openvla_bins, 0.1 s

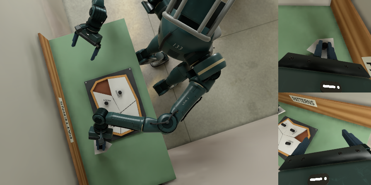R -281 -209 1033, -46 69 55, -81 -59 5, 110. L -195 282 1050, -9 84 54, -99 -11 0, 17. Base. Camera 1154, 1 -11 -99

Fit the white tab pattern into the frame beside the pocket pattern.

128 128 128 128 128 128 255 128 121 127 128 130 145 0 128 128 128
